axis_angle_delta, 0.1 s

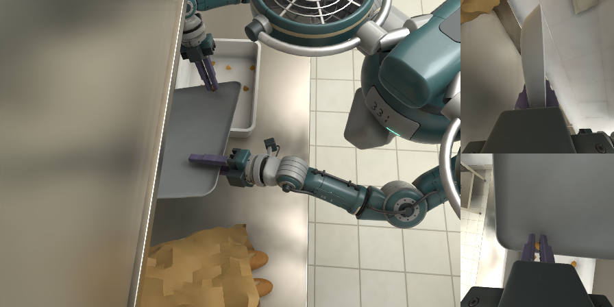R 300 -396 1072, 8 44 -89, 71 -65 -26, 7. L 478 -222 1140, 51 -78 -35, -5 -44 90, 18. Camera 620 149 2055, -21 -34 -92, -76 64 -6

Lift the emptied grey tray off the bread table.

right position: 0.7 1.3 -1.5; rotation: 0.87 0.48 -0.10 0.5; gripper: 0.9
left position: -0.2 0.1 0.2; rotation: -0.89 -0.46 -0.03 0.4; gripper: 1.2
